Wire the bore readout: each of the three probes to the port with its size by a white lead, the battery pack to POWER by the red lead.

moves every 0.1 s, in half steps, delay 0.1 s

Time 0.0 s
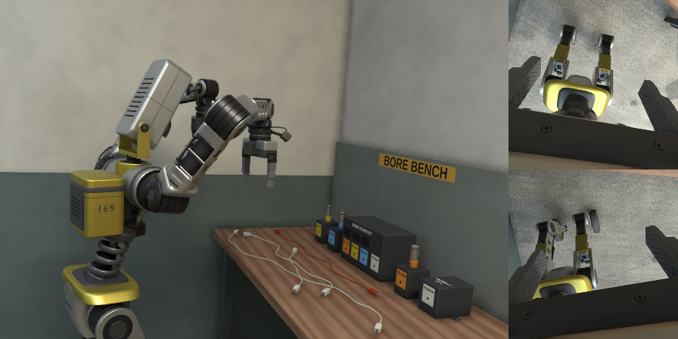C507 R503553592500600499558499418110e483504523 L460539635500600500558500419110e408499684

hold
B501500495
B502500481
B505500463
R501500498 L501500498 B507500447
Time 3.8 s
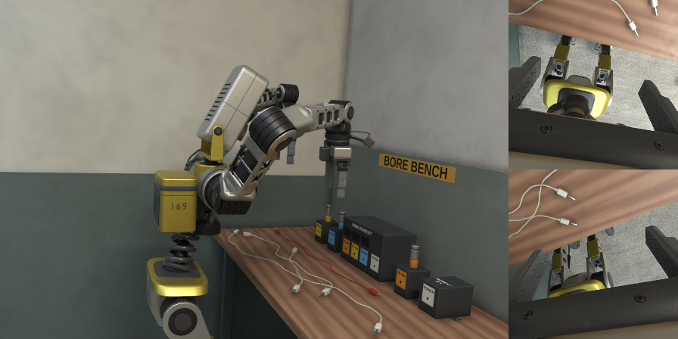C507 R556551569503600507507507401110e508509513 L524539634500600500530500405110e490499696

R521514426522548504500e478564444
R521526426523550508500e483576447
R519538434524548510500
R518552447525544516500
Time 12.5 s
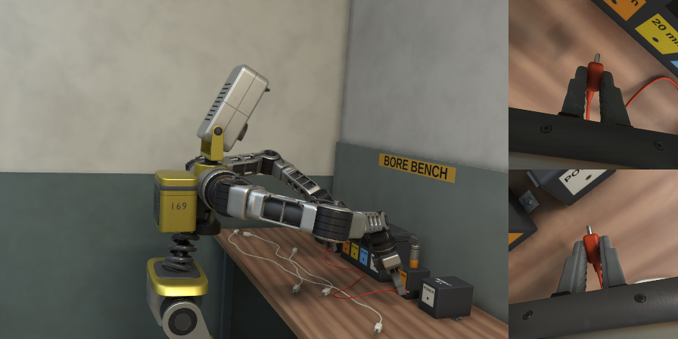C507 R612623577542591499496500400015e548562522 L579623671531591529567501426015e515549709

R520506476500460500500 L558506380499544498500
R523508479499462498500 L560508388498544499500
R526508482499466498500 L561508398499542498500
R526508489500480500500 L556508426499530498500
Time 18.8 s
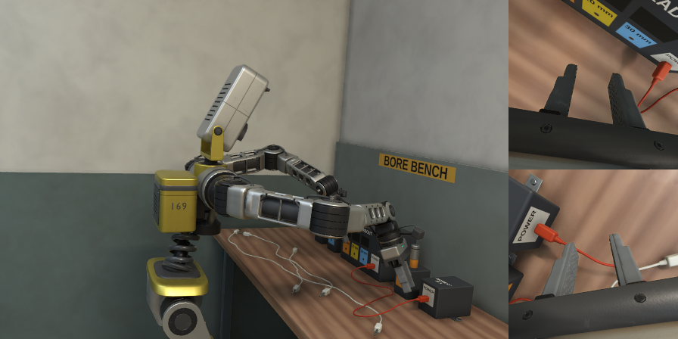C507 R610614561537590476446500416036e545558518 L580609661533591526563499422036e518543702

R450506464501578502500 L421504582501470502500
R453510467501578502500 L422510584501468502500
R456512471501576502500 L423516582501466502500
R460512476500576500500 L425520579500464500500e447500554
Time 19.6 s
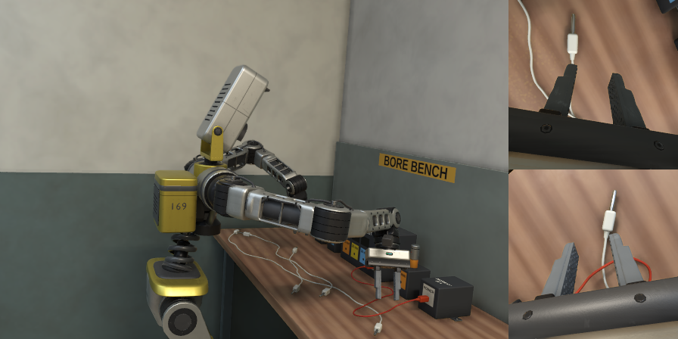C507 R593618549495590458401500512036e546562520 L549615694516591539593499463036e498543727

R489520497500542500500 L487536512500484500500
hold
R500498500500502500500 L500500500
hold
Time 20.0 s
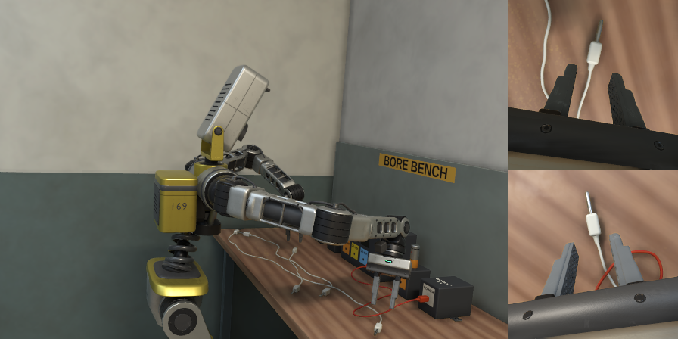C507 R590622549481591462410500543036e547563522 L545622698510591541597499476036e497547728

hold
R491520482 L502520522
R482540464 L503540541501502502500
R482548466 L506548538
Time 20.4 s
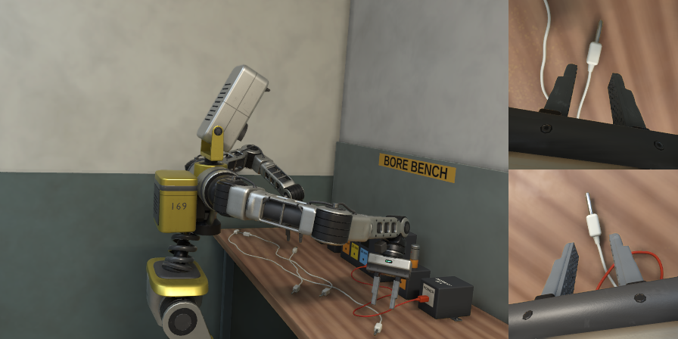C507 R589623547481591462410500543036e547563521 L545624699511591541597499476036e497547729

R489546482 L510544522500502500500
R496540493 L508538512
R499532496500502500500 L504532505
R500518500 L502516499
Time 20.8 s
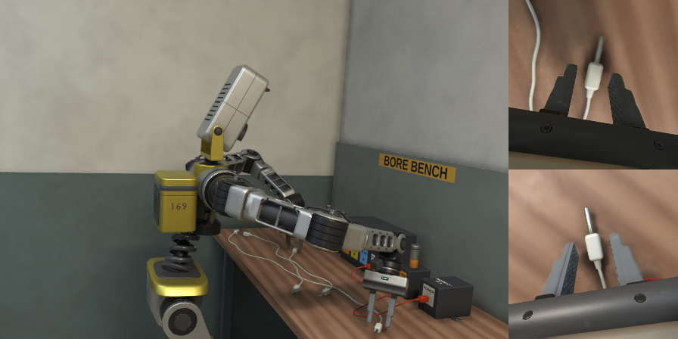C507 R587633542481590462410500543036e544566518 L546633705510591541597501475036e496552730

L501506498
hold
hold
R500500500502500499464 L500500500500500500464
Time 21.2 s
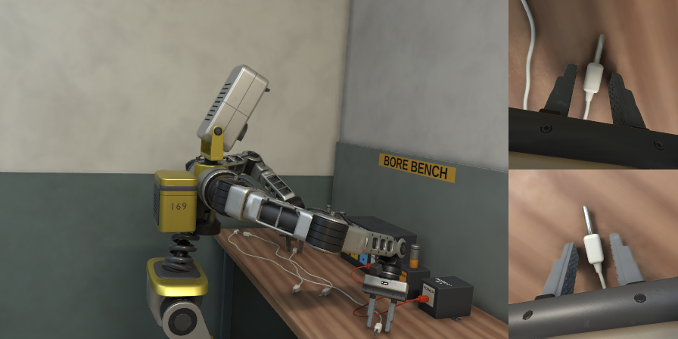C507 R587635542481590462410500544036e544567518 L547636705510591541597500475036e497553730

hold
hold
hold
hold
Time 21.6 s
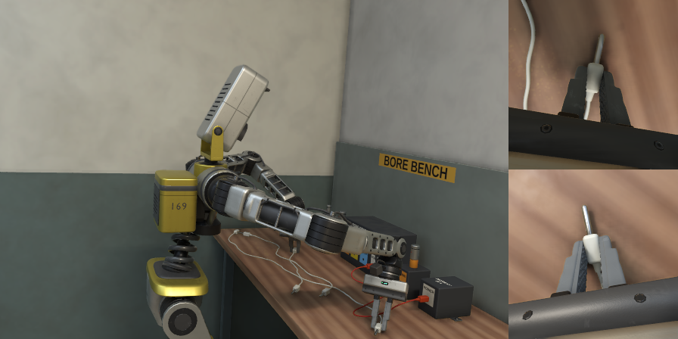C507 R587635542481591463410500544015e544567518 L547636705510591541597500475015e497553730

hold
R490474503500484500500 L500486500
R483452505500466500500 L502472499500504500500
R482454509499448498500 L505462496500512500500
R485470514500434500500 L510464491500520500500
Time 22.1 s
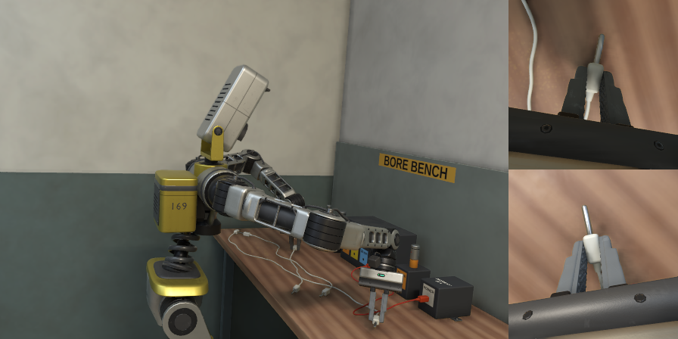C507 R584629543488591460404500529016e542565515 L547632705511591540596500473015e496552730

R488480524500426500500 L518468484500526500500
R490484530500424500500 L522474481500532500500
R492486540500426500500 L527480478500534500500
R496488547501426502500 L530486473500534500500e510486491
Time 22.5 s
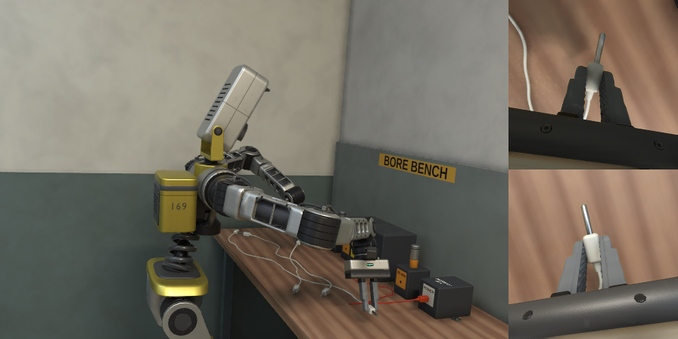C507 R582625548511591459403500475016e538563511 L551625702519591537589500454016e495548730

R499490554501426502500 L533488470500534500500e513486488
R502494558500426500500 L535490469500534500500
R503496563502426499500e502492501 L537496469499532498500
R509496568502426499500 L539498468499532498500
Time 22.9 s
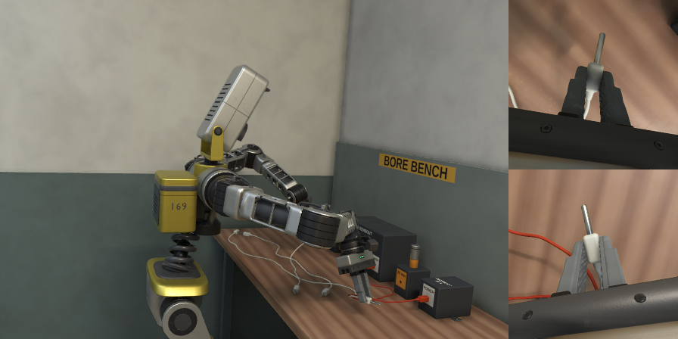C507 R582623560530591471430500428015e538562511 L558623696528591531574501433015e497546728

R512498571500426500500 L539500468500532500500
R514502573500426500500 L539502468500534500500
R517502570500426500500 L538504471500534500500
R524502570502428499500 L536506473500532500500
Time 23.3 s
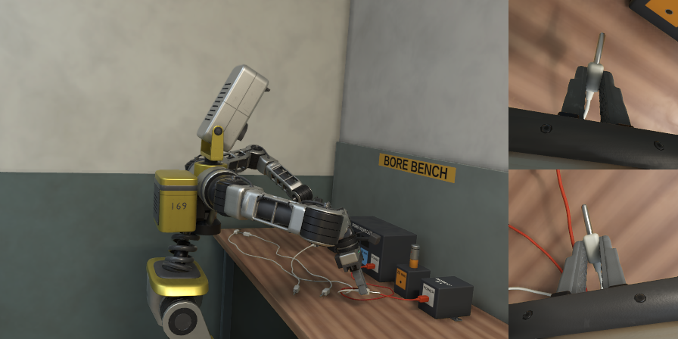C507 R585623575541591490477500403015e540561513 L566623689535591524556500417015e501546725

R531506574502430501500 L535506478500532500500
R541508580501434502500 L534508480500530500500
R559510579500454500500e543498557 L534510486498524499500
R572512573499478498500 L533510493498516499500
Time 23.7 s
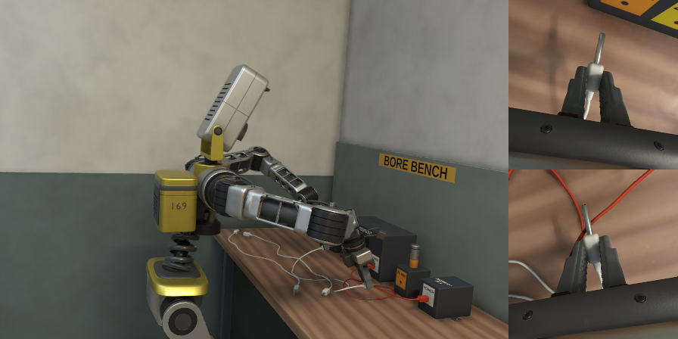C507 R592624591540591511526500403015e544562517 L574625684539591516536501407015e504548723

R571508553 L529506498500508500500
R558506529 L523504502
R534500511 L513502503
R511500503
